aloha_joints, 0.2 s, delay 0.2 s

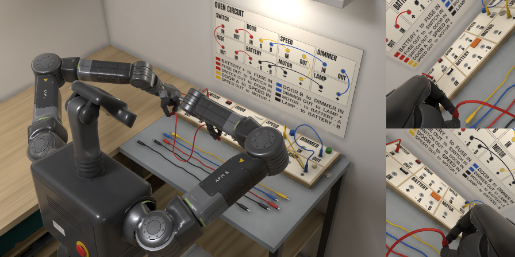R joints 114 18 -99 101 69 -82 86, 513 -3 172, 0 -5 -100, 100 -1 0, 0, tips 15 36 125, 16 57 126, 7 44 68, -10 41 60, -22 40 55. L joints 117 54 -107 111 74 -65 49, 517 220 150, -5 6 -100, -98 20 6, 0, tips 14 -36 124, 16 -58 126, 7 -44 68, -10 -41 60, -21 -40 55. Torso joints 224. Base. Camera -364 -741 1186, 54 53 -65, 67 -75 -5
[2.045, 0.947, -1.862, 1.945, 1.297, -1.129, 0.860, 0.00, 0.014, -0.036, 0.124, 0.016, -0.058, 0.126, 0.007, -0.044, 0.068, -0.010, -0.041, 0.060, -0.021, -0.040, 0.055, 1.997, 0.306, -1.727, 1.771, 1.204, -1.439, 1.498, 0.00, 0.015, 0.036, 0.125, 0.016, 0.057, 0.126, 0.007, 0.044, 0.068, -0.010, 0.041, 0.060, -0.022, 0.040, 0.055, 0.224, 0.000, 0.000, 0.000]

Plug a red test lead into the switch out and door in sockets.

[1.938, 0.925, -1.765, 1.617, 1.652, -0.946, 0.514, 0.00, 0.015, -0.043, 0.123, 0.017, -0.051, 0.124, 0.007, -0.044, 0.067, -0.010, -0.041, 0.060, -0.021, -0.040, 0.055, 1.891, 0.231, -1.642, 1.510, 1.186, -1.210, 1.465, 0.00, 0.016, 0.045, 0.122, 0.017, 0.047, 0.123, 0.007, 0.044, 0.065, -0.010, 0.042, 0.058, -0.021, 0.041, 0.052, 0.225, 0.000, 0.000, 0.000]
